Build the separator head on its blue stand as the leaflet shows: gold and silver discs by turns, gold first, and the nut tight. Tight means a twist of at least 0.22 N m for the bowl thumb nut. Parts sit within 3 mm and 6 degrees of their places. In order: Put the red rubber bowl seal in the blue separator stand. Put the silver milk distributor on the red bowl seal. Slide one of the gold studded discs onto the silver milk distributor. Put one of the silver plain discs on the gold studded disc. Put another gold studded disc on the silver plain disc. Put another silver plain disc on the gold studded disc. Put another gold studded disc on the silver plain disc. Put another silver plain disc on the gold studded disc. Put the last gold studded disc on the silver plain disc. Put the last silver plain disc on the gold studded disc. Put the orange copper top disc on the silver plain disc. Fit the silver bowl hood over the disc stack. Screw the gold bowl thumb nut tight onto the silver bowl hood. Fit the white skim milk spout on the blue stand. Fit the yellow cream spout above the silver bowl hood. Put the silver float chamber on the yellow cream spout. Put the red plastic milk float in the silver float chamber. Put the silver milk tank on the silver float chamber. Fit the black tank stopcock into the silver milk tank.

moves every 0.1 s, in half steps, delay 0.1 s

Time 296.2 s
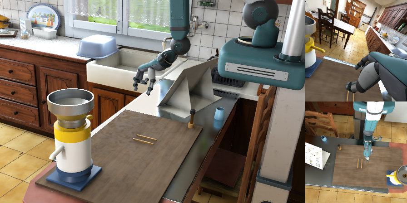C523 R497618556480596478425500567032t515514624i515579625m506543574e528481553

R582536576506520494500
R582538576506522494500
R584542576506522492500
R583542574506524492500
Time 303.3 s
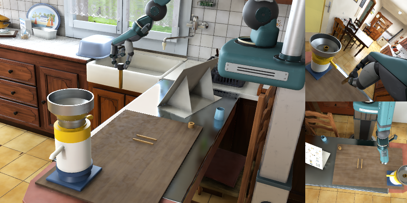C523 R473587538498599490403500525010t515529624i516564625m506544563e548460534

R423468420499482503500t502512497i501488497
R423472420499484503500
R421480419500484500500
R421488419500484500500
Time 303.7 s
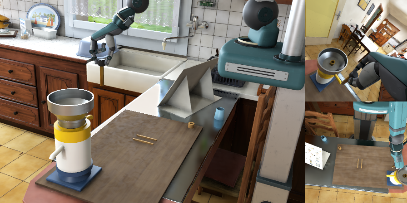C523 R457580523499599490401500512010t516529624i515564625m506544563e545462529

R422498423500486500500
R426506430499488503500
R441510444499492503500
R462510460499494503500
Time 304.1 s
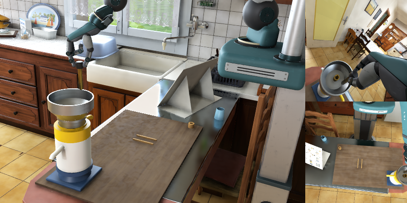C523 R441579507500600490400501502010t516529624i515564625m506544563e536469523

R481506481
hold
hold
R502500499
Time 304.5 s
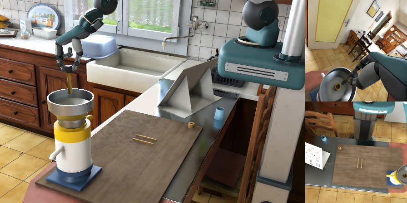C523 R436581502500599490400500500010t516529624i515564625m506544563e532473521

R502502499
R502514499501498502500
R504528501501498504500
R504540501501498504500
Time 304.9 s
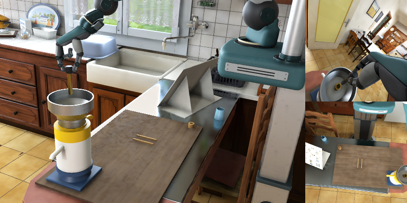C523 R436582502499599490400499499010t516529624i515564625m506544563e532473521

R502542499
R502536499
R500526500
R500514500t500512497
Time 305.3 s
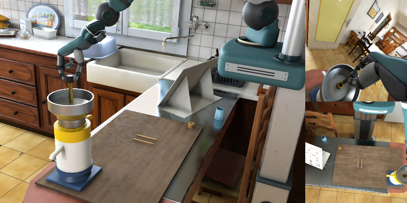C523 R437590502498599490400498498010t516529624i515564625m506544563e528476520

hold
hold
hold
R501504502
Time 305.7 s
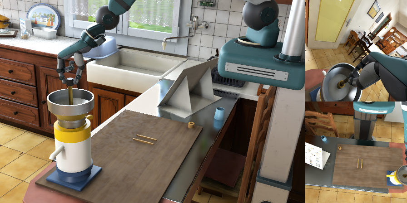C523 R437592502498599490400498498010t516529624i515564625m506544563e527478520

R501508502
R501514502
R500516500
R500520500
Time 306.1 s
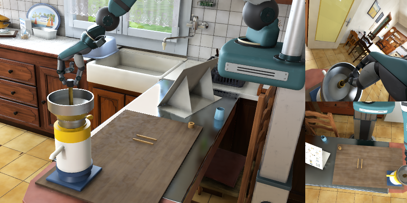C523 R437593502498599490400498498010t516529624i515564625m506544563e527478520

R500522500
R501520502
R501516502
hold
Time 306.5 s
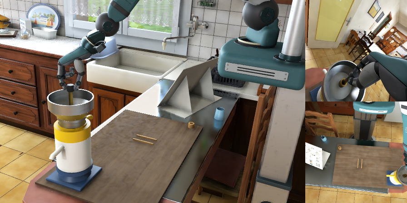C523 R437598502498600490400498498010t516529624i515564625m506544563e525481520

hold
R500500500
hold
Rt500509498i501490497
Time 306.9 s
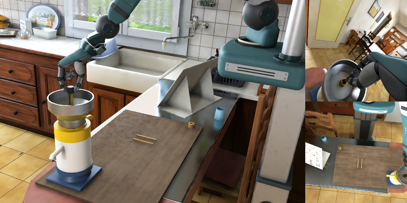C523 R437599502498599490400498498010t516529624i515564625m506544563e524482520

Rt500503499i500497499
Rt500499500i500501500
Rt500497500i500503500
Rt500495500i500505500
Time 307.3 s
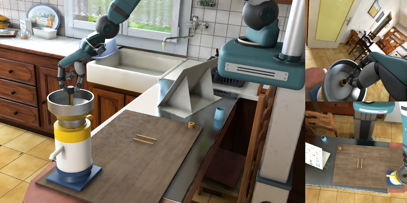C523 R437599502498599490400497498012t515528624i515566625m506544563e524482520

Rt500492500i500508500m500501503
Rt500495500i500506500m500500506
Ri500503500m500500507
Rm500500506
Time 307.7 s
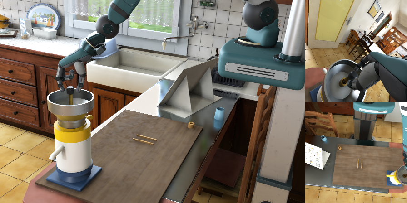C523 R437599502498599490400497498023t515521624i515573625m506545567e524482520

Rm500499505
Rm500500502
Rm500500502
Rm500500502
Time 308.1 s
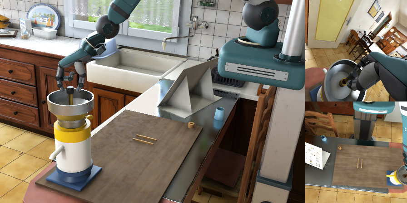C523 R437599502498599490400497498023t515521624i515573625m506544572e524482520

hold
hold
hold
R500486500
R502470499
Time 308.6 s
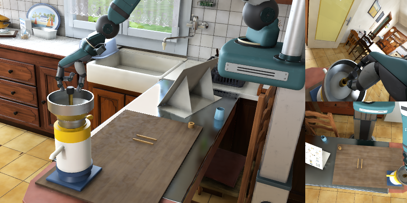C523 R437599502498599490400498498022t515521624i515573625m506544574e524482520

R511452501
R525446505
R547454510
R567468512
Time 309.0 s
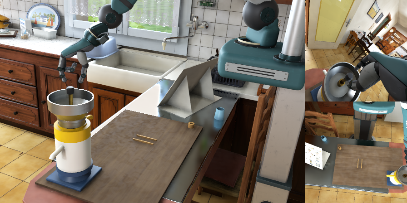C523 R440589503497599490400497498022t515521624i515573625m506544574e529476520

R578482512
R576488513
R561494512
R543496509
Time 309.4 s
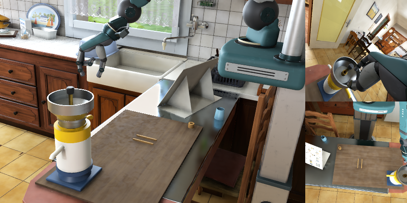C523 R455586505497599490400497499022t515521624i515573625m506544574e538467522

R522500503
hold
R500500500
hold
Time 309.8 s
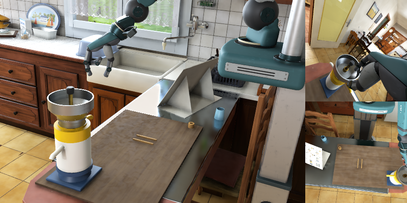C523 R459585506497600490400497499022t515521624i515573625m506544574e542464522

hold
hold
hold
hold
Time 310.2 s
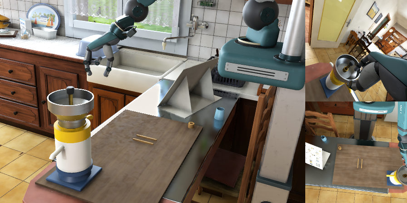C523 R459585506498600490400497499022t515521624i515573625m506544574e542464522

hold
hold
hold
hold
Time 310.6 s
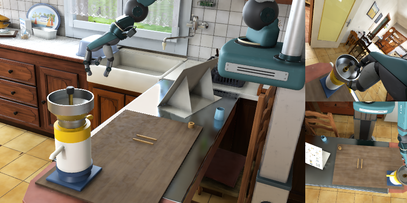C523 R459585506498600490400497499022t515521624i515573625m506544574e542464522

done
